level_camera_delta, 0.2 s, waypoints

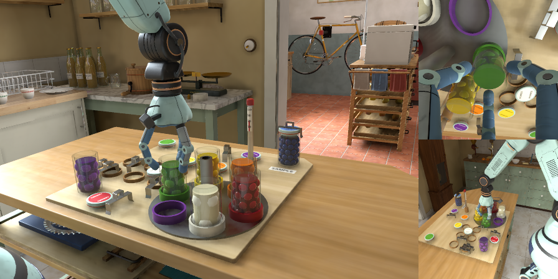R -90 270 713, 0 100 1, -63 0 78, 55, tips 0 -36 147, 32 19 146, -29 17 147. Base. Camera 366, -1 30 95, 100 4 0

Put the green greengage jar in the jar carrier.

R500498499500500500521t500487500i511506500m487507500 B500500500
